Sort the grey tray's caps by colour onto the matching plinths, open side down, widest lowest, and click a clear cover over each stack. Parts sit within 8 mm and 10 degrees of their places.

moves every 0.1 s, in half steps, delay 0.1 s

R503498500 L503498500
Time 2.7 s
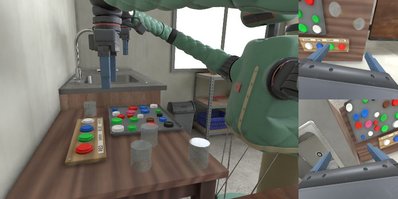C514 R470504515500600500506500400110e548469613 L475522373500600500506500400110e561485282

R504506496 L507494493
R507520493500500500489 L516488479
R512544484500502500500 L529478459
R514566475499502501475e480522495 L542470438
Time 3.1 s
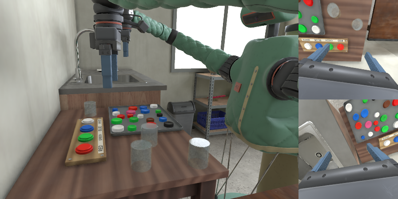C514 R470507514500600500506500400110e548470613 L477521370500600500506500400110e563485281

R518584468500504500500e477522493 L551464422
R519590466500504500484e474522490 L555460415
R521594465500504500500e470526489 L556460414
R518594468500504500488e468528487 L555460415
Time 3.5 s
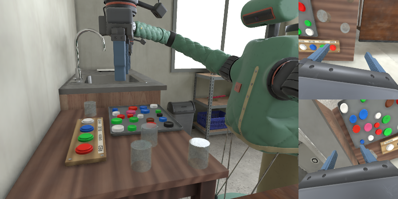C514 R474525507500600500503500400071e545474613 L488513354500600500506500400110e577488273

R518596468500504500500e467528486 L557460416
R518598468499504501500e467528483 L558460415
R518596468499504501500e465530482 L557460416
R520598469500504500500e462532479 L558458415
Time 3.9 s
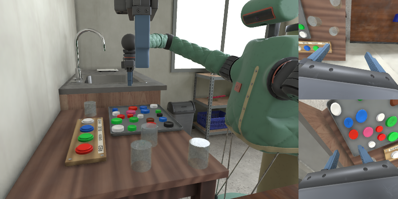C514 R478549499500600500500500400059e538481610 L501505333500600501506501400110e596495264

R517590472499504499500e462532479 L553460421
R514586478499504499497e463532478 L550464424
R511568485499502501500e472526483 L541470443e541506491
R507546493 L529478462e531494496
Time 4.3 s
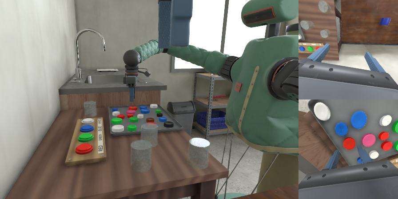C514 R481566494500600500497500400056e532486607 L510498318500600501506501400110e608499261

R504520498 L516484482e513486501
R501506501
hold
hold
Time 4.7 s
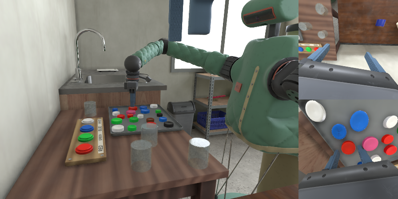C514 R481570494500600500497500400056e532487607 L512497315500600500506500400110e611498260

hold
hold
R503496503
R503494503 L504494504
R503494503 L506492505
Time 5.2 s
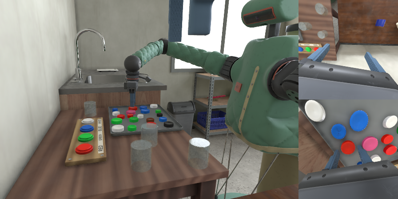C514 R481569494500600500497500400056e531487607 L512497315500600500506500400110e611498260

R503496503
hold
hold
R500516503
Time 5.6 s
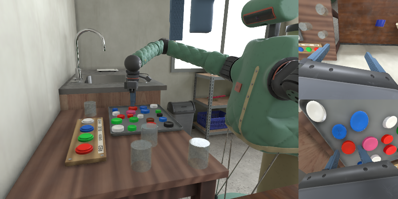C514 R481569494500600500497500400056e532487607 L513496315500600500506500400110e611498260

R500534503
R501532501
R501518501
R501504501500500500500
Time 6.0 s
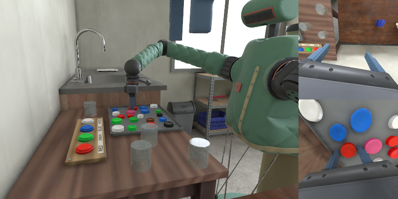C514 R481575494500600500497500400056e531490607 L512496315500600500506500400110e611498260

L503496503
R501496501500500500487
hold
hold
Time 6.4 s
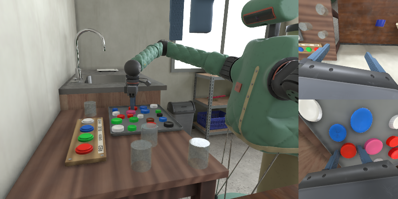C514 R481575494500600500497500400056e530490607 L513496315500600500506500400110e611498260

hold
hold
hold
R503482503500500500495
R501466499
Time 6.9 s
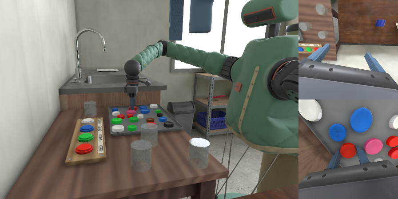C514 R481575494500600500497500400047e530490607 L513496315500600500506500400110e611498260

R498462482e486480479
R492466461e470476459
R485472433e450478436
R480478412e438482420
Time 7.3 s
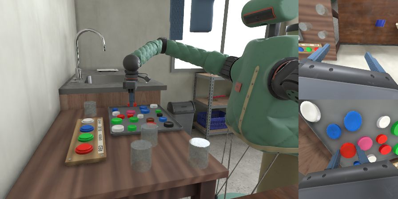C514 R479568488500600500497500400047e529486603 L513496315500600500506500400110e611498260

R478482402e433484407
R476484398e436486404
R478488396e438490401
R478492396e441496398
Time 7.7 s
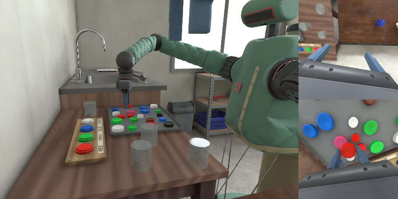C514 R474565467500600501497501400047e517481586 L512496315500600500506500400110e611498260

R476492395e444498395
R476492398e449500395
R478492396e454504396
R478494396e458508395
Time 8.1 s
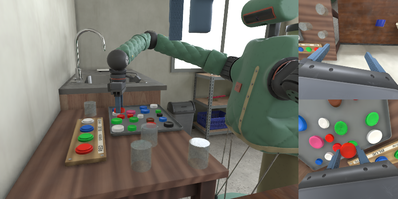C514 R468563442500600501497501400047e504479560 L512496315500600500506500400110e611498261

R476496398e462510393
R476496395e465512390
R478496396e469516391
R478498399e473518390
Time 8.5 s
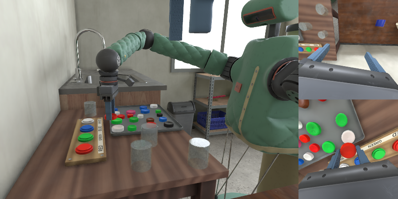C514 R464563423501600501497501400047e498480544 L512496315500600500506500400110e611497261

R478500399e477520388
R476500398e481524386
R476500398e486528385
R478504399e490530386
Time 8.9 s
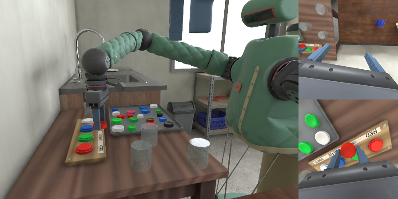C514 R458564401501600501497501400047e494482523 L513496315500600500506500400110e611497261

R479508403e493534386
R482512419e496534402
R487514443
R493512469
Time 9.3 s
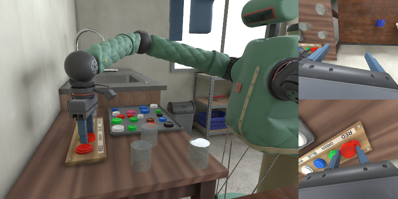C514 R454567381501600501497501400047e493487499 L512496315500600500506500400110e610497261

R498508490
hold
hold
hold
R500500503
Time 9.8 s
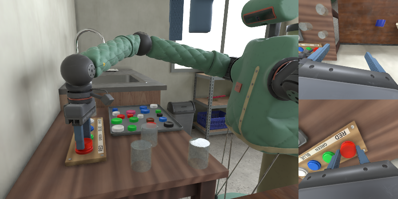C514 R453568379500600500497500400047e493488498 L513496316500600500506500400110e611497261

R500506503
R502508504
R503508503
R503504503
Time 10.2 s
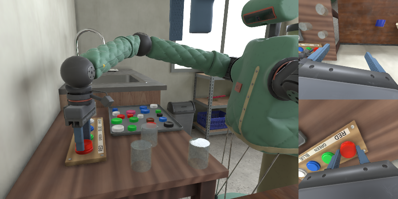C514 R453570379500600500497500400047e493489498 L513496315500600500506500400110e611497261

hold
hold
R501498501500502500510
hold
hold
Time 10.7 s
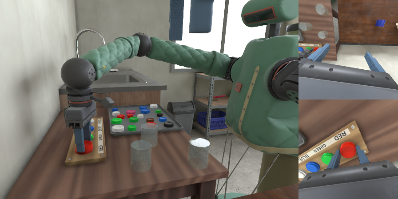C514 R453570379500600500497500400055e493490498 L513496315500600500506500400110e611497261

hold
hold
hold
R503480503
R503464506
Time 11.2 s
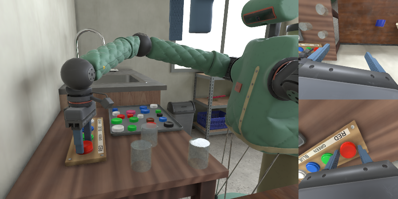C514 R453570379500600500497500400057e493490497 L513496315500600500506500400110e611497261

R510458522
R518462543
R528472571
R536484589e501484576
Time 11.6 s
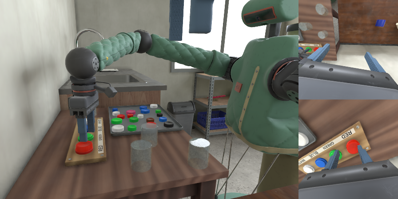C514 R457563387500600500496500400057e493484507 L513496315500600500506500400110e610497261

R541494598e504484585
R542502600e506492589
R542510600e506502589
R541514598e507506585
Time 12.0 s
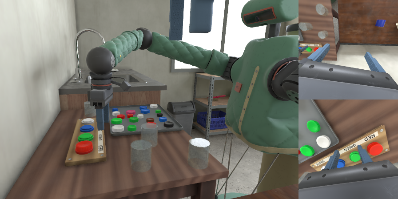C514 R464563405500600500497500400057e495481523 L513496316500600500506500400110e611497261

R537522590e508510577
R532526578e507512561
R522526550
R513522528
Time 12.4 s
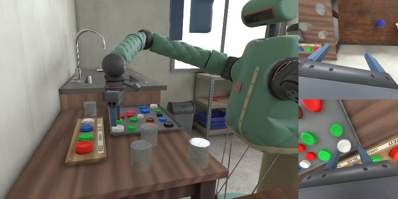C514 R471568422500600500496500400057e497480541 L513496316500600500506500400110e611497261

R505514510
hold
hold
hold
R503510503
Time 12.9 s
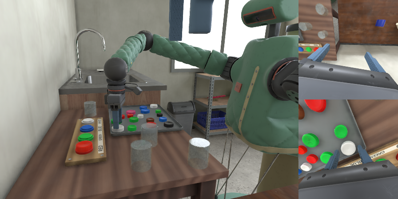C514 R471571424500600500496500400057e498482543 L512496315500600500506500400110e611497261

R501522501
R501522501
R501510501
hold
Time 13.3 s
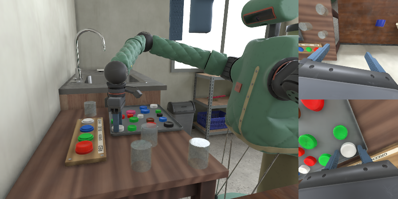C514 R471574424500600500496500400057e497484543 L512496315500600500506500400110e611497261

hold
R501498501500498500486
hold
hold
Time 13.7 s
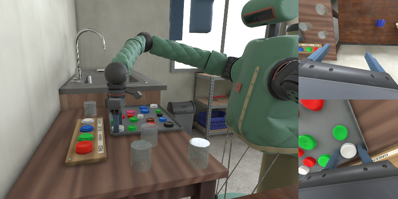C514 R471575424500600500497500400051e497484543 L513496315500600500506500400110e611497261

hold
hold
R500498503499500501494
hold
hold
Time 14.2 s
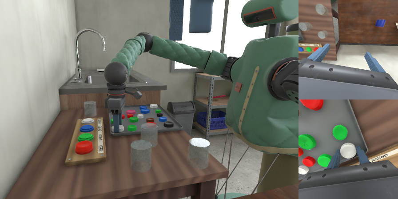C514 R471575424500600500497500400047e497484543 L513496315500600500506500400110e611497261

hold
R503482503
R500468503500502500500
R481458510500504500500
R460458518500506500500e501496501
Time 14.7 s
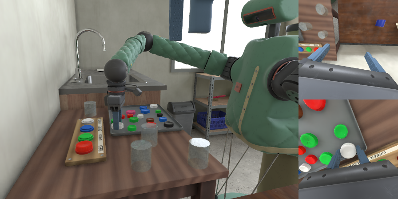C514 R471571424500600500497500400047e497483544 L512496315500600500506500400110e611497261

R435462527499508499500e502498504
R418470534500510500500
R409480539500512500500
R409490539500512500500
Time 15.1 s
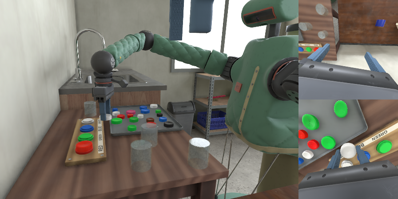C514 R456565430501600500490500400047e498481546 L513496315500600500506500400110e611497261

R416500537499512501500e491520492
R432508530500510503500
R456514519
R479518511501502501500
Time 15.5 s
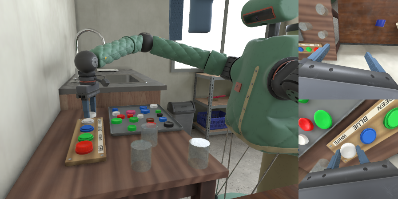C514 R440565437500600500483500402047e498484547 L513496315500600500506500400110e611497260

R493512505
hold
hold
hold
R503500503
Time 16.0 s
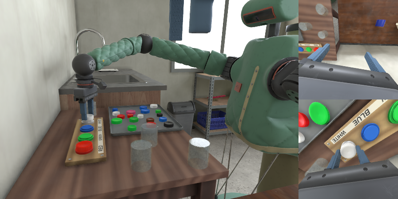C514 R438568437500600500482500402047e497486547 L513496315500600500506500400110e611497260

R501506501
R501510501
R501508501
R503504503
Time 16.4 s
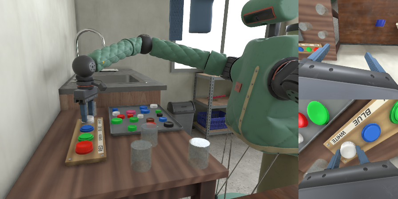C514 R438570437500600500482500402047e497487546 L512496315500600500506500400110e611497261

hold
hold
hold
R501496501500500500510
hold
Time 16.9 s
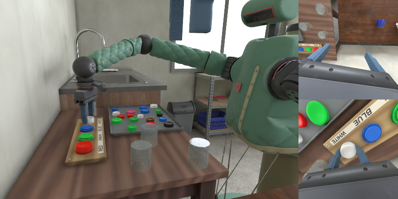C514 R438570437500600500482500402047e497487547 L513496315500600500506500400110e611497260

hold
hold
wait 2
R503482503
R506468505
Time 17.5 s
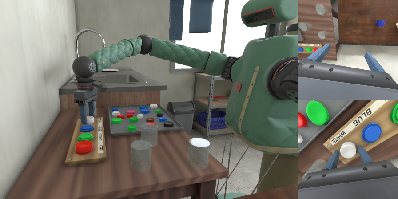C514 R438570437500600500482500402057e497487547 L513496315500600500506500400110e611497260

R524464519499504501500
R544470535500506500500
R566478552499508499500e521484551
R581486562499510499500e529482564
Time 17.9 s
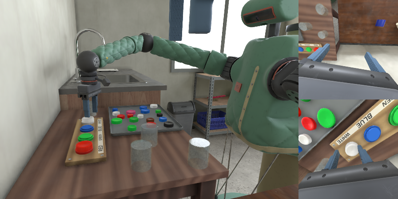C514 R442564441500600500480500402057e499484552 L513496315500600500506500400110e611497260

R587492568500512500500
R590496568500512500500
R588498566500512500500
R590500568501512499500e536496568
